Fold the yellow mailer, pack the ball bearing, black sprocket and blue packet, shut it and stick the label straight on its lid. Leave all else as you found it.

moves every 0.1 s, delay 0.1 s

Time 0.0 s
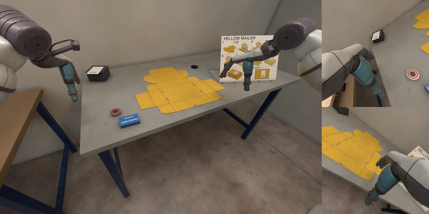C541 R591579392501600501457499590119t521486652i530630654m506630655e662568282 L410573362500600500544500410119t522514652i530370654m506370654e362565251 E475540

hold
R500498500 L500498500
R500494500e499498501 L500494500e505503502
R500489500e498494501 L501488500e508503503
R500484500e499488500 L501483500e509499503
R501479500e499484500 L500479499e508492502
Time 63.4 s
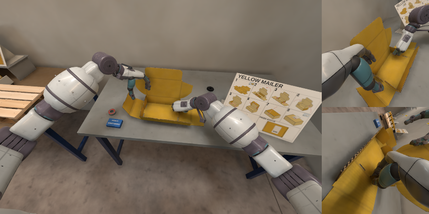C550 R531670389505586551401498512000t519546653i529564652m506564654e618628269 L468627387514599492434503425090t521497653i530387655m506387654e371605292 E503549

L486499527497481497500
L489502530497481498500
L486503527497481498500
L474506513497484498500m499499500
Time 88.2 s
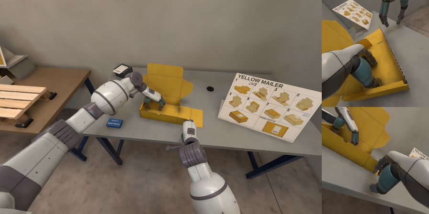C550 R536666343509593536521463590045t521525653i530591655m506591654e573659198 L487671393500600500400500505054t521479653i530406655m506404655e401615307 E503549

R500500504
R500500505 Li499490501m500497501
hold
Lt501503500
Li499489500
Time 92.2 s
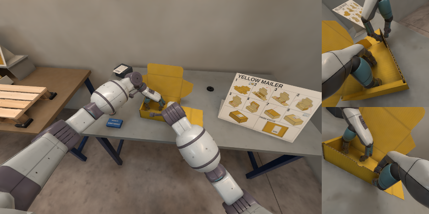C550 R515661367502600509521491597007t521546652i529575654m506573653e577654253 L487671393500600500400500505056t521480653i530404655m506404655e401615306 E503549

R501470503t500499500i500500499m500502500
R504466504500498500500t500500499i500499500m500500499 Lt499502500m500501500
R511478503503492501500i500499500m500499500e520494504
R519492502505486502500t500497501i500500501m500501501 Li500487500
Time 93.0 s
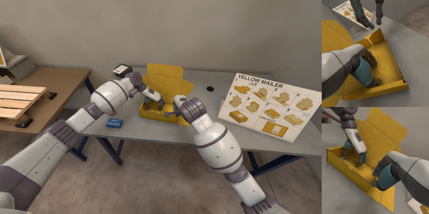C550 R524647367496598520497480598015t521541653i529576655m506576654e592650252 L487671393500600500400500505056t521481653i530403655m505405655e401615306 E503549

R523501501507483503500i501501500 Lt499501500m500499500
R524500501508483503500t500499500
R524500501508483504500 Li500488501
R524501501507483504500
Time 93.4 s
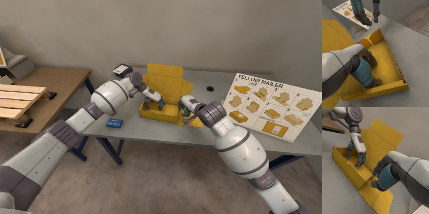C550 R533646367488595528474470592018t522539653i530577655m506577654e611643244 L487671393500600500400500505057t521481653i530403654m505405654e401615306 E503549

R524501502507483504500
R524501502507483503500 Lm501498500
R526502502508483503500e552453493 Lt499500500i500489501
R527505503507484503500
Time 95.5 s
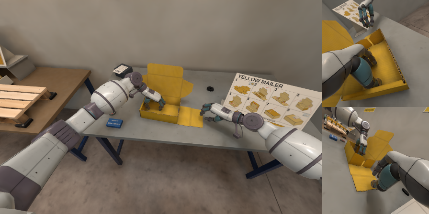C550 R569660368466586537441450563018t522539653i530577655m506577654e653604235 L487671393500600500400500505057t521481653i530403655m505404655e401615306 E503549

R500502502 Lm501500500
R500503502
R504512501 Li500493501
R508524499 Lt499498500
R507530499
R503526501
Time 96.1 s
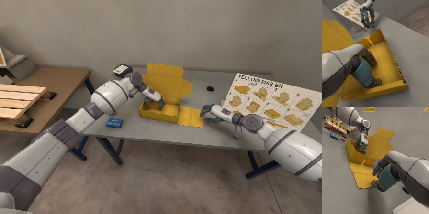C550 R570664368466587537441450563018t522539653i530577655m506577654e652607234 L487671393500600500400500505057t521481653i530403655m506404655e401615306 E503549

R496516503 Lt500497500
R491507504
R487503505t500498501e500497509
R487503505t500497501e501497510 Li500494501
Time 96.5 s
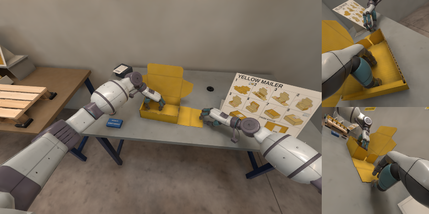C550 R569670368466586537441450563016t521541652i530577655m506577654e649611233 L487671393500600500400500505057t521481653i530403655m506404654e401615307 E503549

R490504505
Rt503502500
Rt505503500
R495507503t506504500
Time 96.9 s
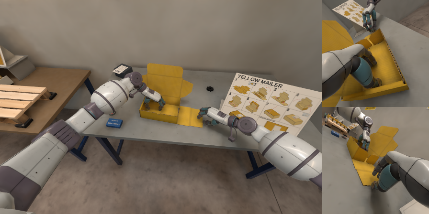C550 R567669369467587537440451563022t517535653i530577655m506577654e650609236 L487671393500600500400500505056t521481653i529404655m506404654e401615307 E503549

Rt507505500
R494505504t508505500 Lm499500500
R494503504t509506500
R493499504t509507500 Li500494501
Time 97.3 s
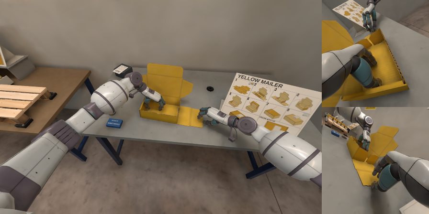C550 R567668369467587537440451563022t517534654i530577655m506577654e650608237 L487671393500600500400500505056t521481653i530404655m506404654e401615307 E503549

R493496503t510509499
R493490503t511511498 Lt501497500
R492485503t512513497
R489480503t512515497
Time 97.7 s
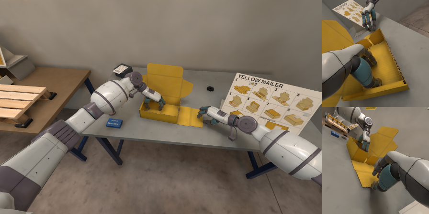C550 R566666369467587537440451563025t517532655i530577655m506577654e651607236 L487671392500600500400500505056t521481653i530404655m505404654e401615306 E503549

R487478503t512517497
R484478504t513518496 Lt500497500m501500500
R481481504t513518496
R474477506t512516496
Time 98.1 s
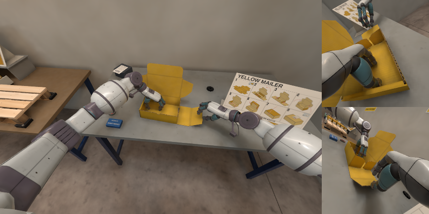C550 R563656369467587537440451563021t520536654i530577655m506577654e654601239 L487671393500600500400500505056t521480653i530404655m506404654e401615307 E503549

R468470508
R463463510t504502499
R459465510t500498500 Li500494500
R454475512t498496501
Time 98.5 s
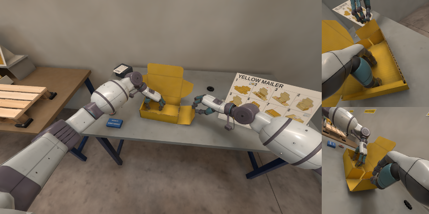C550 R552644371466587537440450563007t530550650i530577655m506577654e652602244 L487671392500600500400500505055t521479653i530403655m506404654e401615306 E503549

R451488513t497495502 Lm499500500
R450500513t496494502 Li500495501
R453509512t496494501 Lt501499499
R460518511t496495501
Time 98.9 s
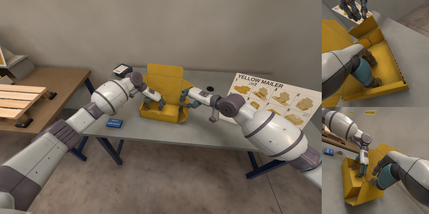C550 R533637375466587537441450563013t526544652i530577655m506577654e640614254 L487671393499600500400499505055t521479653i530403654m506404654e401615307 E503549

R469522509t497496501 Li500495501
R482518506t498497501
R493510504t498498500 Lm500499501
Lt500499501
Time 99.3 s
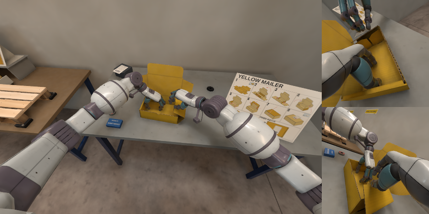C550 R520643378466587537441450563018t522539653i530577655m506577654e629624258 L487671392500600500400500505055t521480653i530403654m506404654e401615306 E503549

R500503502 Li500495502
hold
Li500495501
Li500495501m500498500
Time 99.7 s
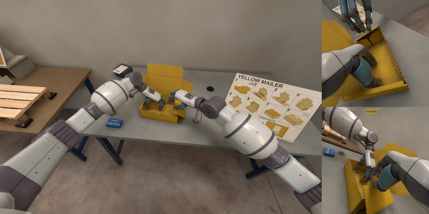C550 R519644378466586537441450563019t520538653i530577655m506577654e629624258 L487671393500600500400500505055t522480653i530404655m506404655e401615306 E503549

R500503503t501500500 Lt500501500
hold
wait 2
R513493499t501497501i500504500m500504501
R527484496t501492500i500507500m500507500
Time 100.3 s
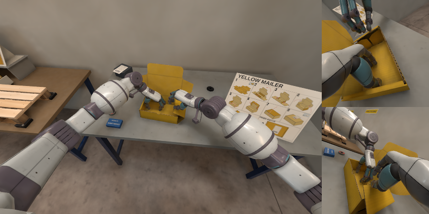C550 R519644378466586537441450563019t521538653i530577655m506577654e629624258 L487671393500600500400500505056t522480653i530404655m506403655e401615306 E503549

R540478494t501488500i500510500m500510500 Li500495500m500501500
R544481493t501484499i500510500m500510500
R548485493t501483499i500511500m500511500
R549491493499499500500t501485499i500509500m500509500
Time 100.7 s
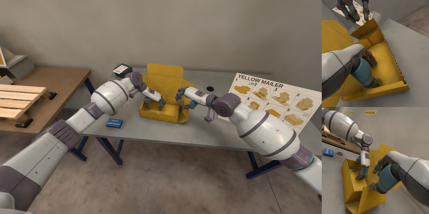C550 R533635375466586537441449563041t521526653i530587655m506587654e641614253 L487671393500600500400500505056t522480653i530404654m506403654e401615306 E503549

R547497495501497501500t500495500 Li500494501
R544502498503495502500t499503501e523472479
R540507502505493503500t499506501e508496477
R534509504507492504500e494519478
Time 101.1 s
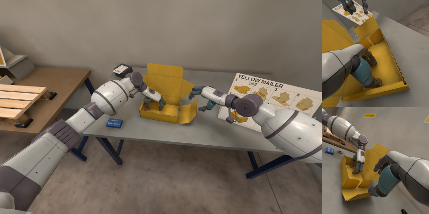C550 R552632372464585538439448560061t522515653i530596655m506596654e654599245 L487671393500600500400500505056t522480653i530404654m506403654e401615306 E503549

R530510506508491504500e483535480 Li499494501m500501501
R527518506507492503500e472548482
R524532506506493503500
R517545504504495503500
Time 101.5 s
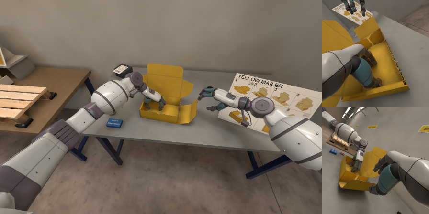C550 R565636373455579542436439546057t521519653i530596655m506596654e648611237 L487671393500600500400500505056t521480653i530404654m506403654e401615307 E503549

R508547504502497501500 Lm500502500
R493539504501496501500
R475525506502492502500 Lt499500500
R460514509502488503500e475518526
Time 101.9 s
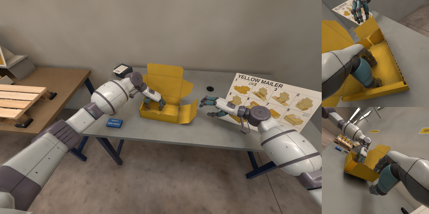C550 R568652374450576543435435539057t521519653i530596655m506596654e637625234 L487671393500600500400500505056t521480653i530404654m505403654e401615306 E503549

R451507511501485502500e477512536 Lm501502501
R448506511500484500500e477508541 Li500493502
R448504511499483499500i499500500e476505543
R452503511499485499500e477502541
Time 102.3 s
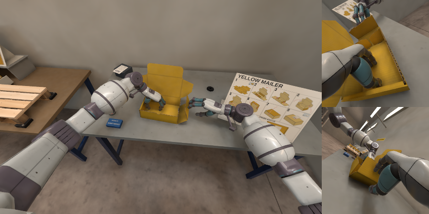C550 R550655376440573534431432524057t521519653i530596655m506596654e627631247 L488671393500600500400500505056t521481653i530405655m506404655e401615306 E503549

R457502510499487499500e479501536 Li500492501
R465503508499491497500e484499528 Lt501500500m500501500
R472503507498494495500i501500500e491496522 Li500492500m500501499
R479503506497498491500
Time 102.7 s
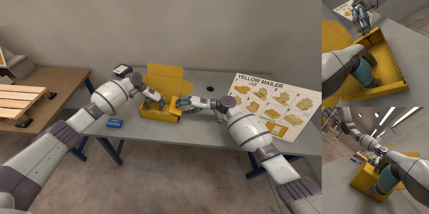C550 R532655378437574522426434511057t521519653i529596655m506596654e618632261 L488671393501600500400501505055t521480653i530405655m506404655e401615306 E503549

R486505505496500485500
R491505506496501482500 Lm500499500
R494505509496501481500 Lt501501500
R495507510496502481500t500502500i500499500
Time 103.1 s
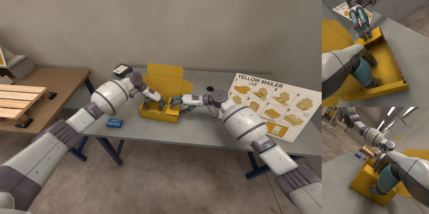C550 R526657380451585518415448513057t521519653i530596655m506597654e620626269 L487671393500600500400500505055t521480653i530403655m506405654e401615307 E503549

R496508512496502480500t500506500i500496500m500498500 Lt501502500
R497510511496502480500
R498509511496502480500t500506500i500496500m500498500 Li499493500
R499510511496502482500t500506499i500496500m500498500 Li499493501
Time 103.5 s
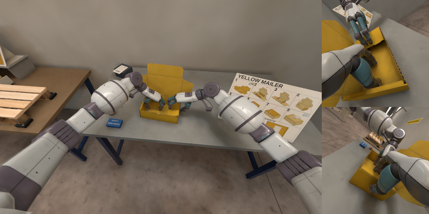C550 R525660383476596514405474517052t522522653i530594655m506595654e621618280 L487671393500600500400500505055t521480653i530404654m506404654e402615307 E503549

R500510511496501484500i500496500m500497500 Lt501502501
R501510509497501486500t499505499i500496499 Lm500499501
R501509507497501488500t499505499i499496499m500497500
R501509503498501491500t499506499i499496499
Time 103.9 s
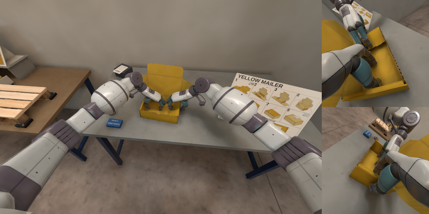C550 R526663386499600509402497520045t522526653i530591654m506592654e618612289 L487671393500600500400500505055t521480653i530404654m506404654e402615307 E503549

R502507502499500494500i500496500m500498500 Lt502502500m499499500
R503507501t500506500i500496500m500498500e502496502
R504505502500500500500t501506500i500496500m500497500 Lt502503500m499498500
R504505502500500502500t501508499i500495499m500496499
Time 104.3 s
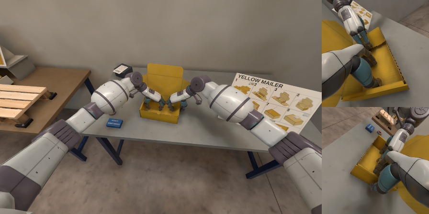C550 R528665386509599508402507521036t521531652i530586654m506589654e617610291 L487671393500600500400500505056t521480653i530404654m505404654e402615307 E503549

R504505501500500503500t500508499i500493499m500496499
R504504501500500503500t500507499i500492499m500496500 Li500493501m501499501
R505503501500500504500t500507499i500492499m500496500
R506503501500499505500t501508498i500489498m500495499
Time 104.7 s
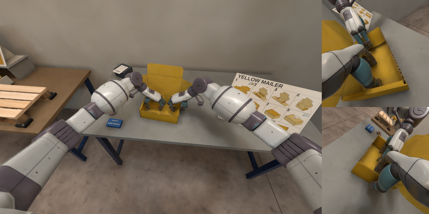C550 R529665386505600508402503521028t521537652i530585654m506585654e618611290 L487671393500600500400500505056t522481653i530404654m505403654e402615307 E503549

R507503501501499505500t501509498i500488498m500495499
R507503501501500504500t501509498i500487497m500494499 Lt501502501
R506503501500500503500t501509498i500486496m500494498 Lm500500501
R505503501500500502500t501509498i499484496m500493498
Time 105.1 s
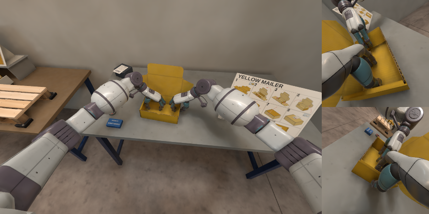C550 R530666386499600510402497520021t522541651i530583655m506583654e620612287 L488671393500600500400500505056t522480653i530403655m506403655e402615306 E503549

Rt501509498m500492498 Li499494501
Rt501509497i499483495
Rt501509497m501492497
Rt502510497i500483495 Lt500502500m501500500
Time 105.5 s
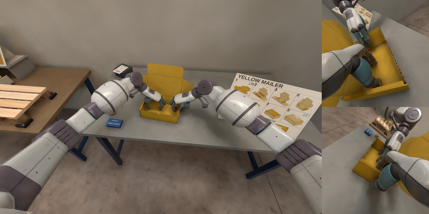C550 R531666386497599510402495520017t521544651i530581655m505581654e620613286 L488671393500600500400500505056t522480654i530404655m506403655e402615307 E503549

Rt502512497i500482495m501491497
Ri500482494m500491497
Rt502513496i499482494m500491497
Rt502514495i499481493 Lt500502500m500501500
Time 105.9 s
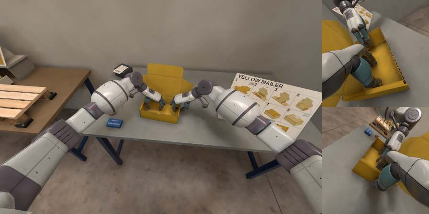C550 R531666386497599510402495520014t521545651i530579655m506579654e620613286 L488671393500600500400500505056t522480654i530404655m506403655e402615306 E503549

Rt502515495m500491496
Ri500481493 Lm499500500
Rt503516495i500480493m501491496 L499509500t500505500i500490501m499497500
Rt503518494i500479492m501489496 L498495500t500502500i500494501m499500500
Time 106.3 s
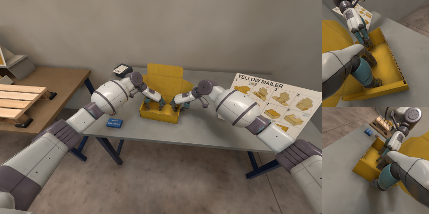C550 R531666385497599510402495520013t521545651i529578654m505578653e620613286 L488671393500600500400500505056t521481653i530404655m506404655e401615306 E503549

L499476500t500496500i500503500m500505500
Rt503519493i499479492 L500456500i500510499m500505500
Rt503521492 L504451495505500502500t500494500m500505500
L510460486511500502500t500495500i500505500m500505500
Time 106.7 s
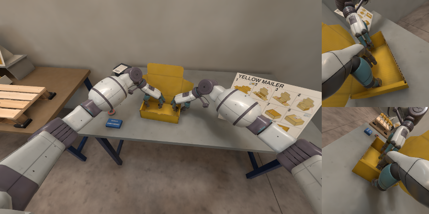C550 R531665385497599510402495520011t521545651i530576654m506577653e621612284 L487662391497600500400497505053t522479653i529405655m505407655e399612306 E503549

L513467480516499502500i500504500
Ri501480492m500490495 L514469479518499502500t500496500
L514473480519499502500t500493499i500506499m500503499
R500502500 L515480481518499502500t501483496i500512497m500506498
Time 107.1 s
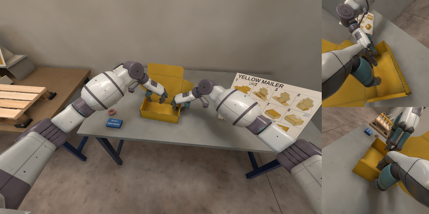C550 R531666385497599510402495520011t521545651i529576654m506576653e621612285 L491646387494598521400493503043t522475654i529411655m505411655e391610304 E503549

L514488482518499502500t500498500i500501500m500501500
L513493483518499502500t499505501i500495501m500498501
L512499483518499502500
L512502483519499502500
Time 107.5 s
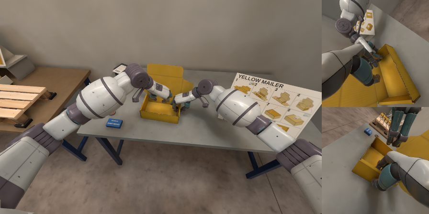C550 R531666385497599510402495520010t521545651i531575654m506576653e620612285 L497638380490589545401490499033t522468653i529415654m505414654e387612299 E503549

L512503484519499502500
L513504484519499502500
L513505484519499503500
L512505485519499503500
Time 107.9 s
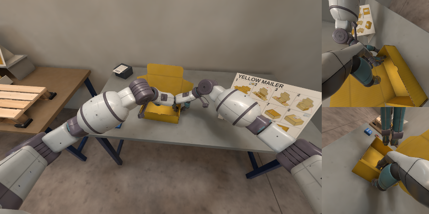C550 R531666385497599510402495520010t521545651i531575654m506576653e621612285 L502638375487574566401488494039t521472653i529412655m505412654e386619292 E503549

L512504485519499502500
L513505485519499502500
L515507485519499503500e511524477
L519510485519499503500
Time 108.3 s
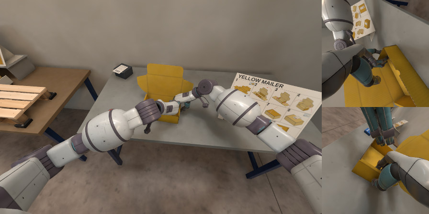C550 R531666385497599510402495520010t521545651i531575654m506576653e621612285 L507638370483553583402487489039t521472653i529412655m505412654e389628283 E503549

L521513488515499502500
L522516492508500501500
L516513498503500501500
L508508499
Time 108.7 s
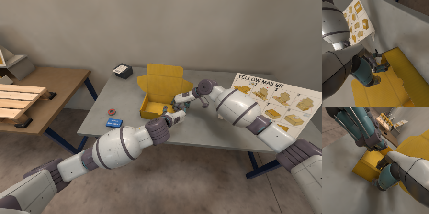C550 R531666385497599510402495520009t521546651i531575653m506576653e620612285 L514641365481536591402486485039t521472653i529412655m505412654e396637276 E503549

L502504500
Rt503520493m501490496
hold
hold
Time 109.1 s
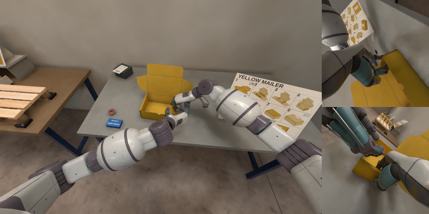C550 R531666385497599510402495520009t521546651i531575653m506575653e621612285 L517643365481535592402486485039t521472653i529412655m505412654e398638275 E503549

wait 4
L504505500500499500500
L508509501500498500500
L507512500
L503511500
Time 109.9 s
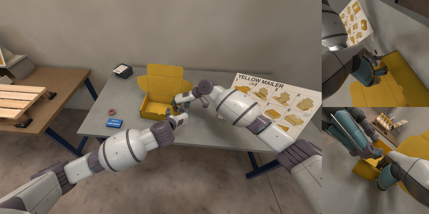C550 R531666385497599510402495520009t521545651i531574653m506575653e621612285 L518645365480535591402486484039t521472653i529412655m505412654e401640275 E503549

L500511500
L499510500
L498509500
L498508501
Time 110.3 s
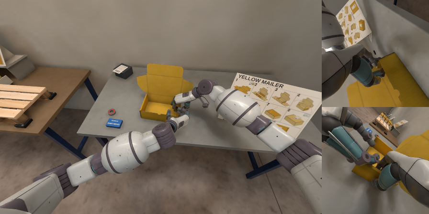C550 R531666385497599510402495520009t521545651i531574653m506575653e621612285 L519649365479535591402486483039t521472653i529412655m505412654e401641273 E503549

L497509501
Rt504519493m500490495 L496510501i502499500
hold
Rt505520493i498482493m500490495
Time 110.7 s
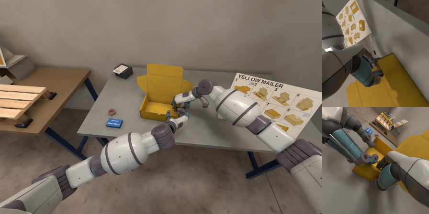C550 R531666386497599510402495520006t521547651i531572653m506573652e620613285 L518651366480534592402488483039t521472653i527412654m505412654e400641271 E503549

Li503499501
hold
hold
L498511502i504498501
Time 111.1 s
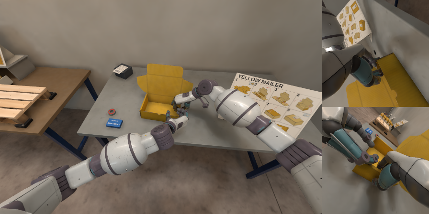C550 R531666385497599510402495520004t521547651i529570653m505572652e620613285 L518651366480534592402488483039t521472653i527412654m505412654e400641271 E503549

L498514502
L498515502
Li505497501
Li507497501
